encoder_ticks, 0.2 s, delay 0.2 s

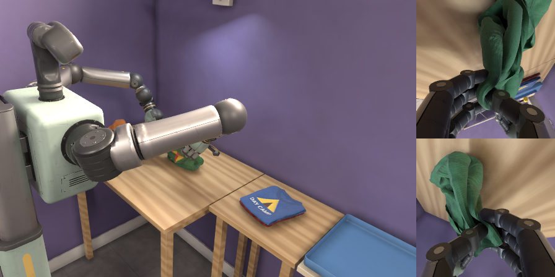R joints 109 30 -126 94 -19 29 -43, 588 7 130, 1 68 -73, -84 -39 -37, 0, tips 0 -6 143, 23 2 144, 0 12 148, -23 4 144. L joints 97 53 -105 88 -51 37 -76, 590 188 127, 0 -68 -74, 84 -39 36, 2, tips 0 6 143, 23 -5 145, 0 -13 148, -23 -2 144. Torso joints 674. Base. Camera -242 -913 788, 65 63 -43, 71 -70 6
3285,2388,618,3118,1832,2373,1553,0,0,-6,143,23,2,144,0,12,148,-23,4,144,3151,2648,858,3049,1462,2475,1181,2,0,6,143,23,-5,145,0,-13,148,-23,-2,144,674,0,0,2048

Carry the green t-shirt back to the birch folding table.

3252,2424,618,3211,1834,2279,1340,0,0,0,139,23,3,144,0,2,143,-23,5,144,3128,2715,823,3162,1526,2413,1011,0,0,-2,139,23,-3,144,0,-2,143,-23,-2,144,675,0,0,2048
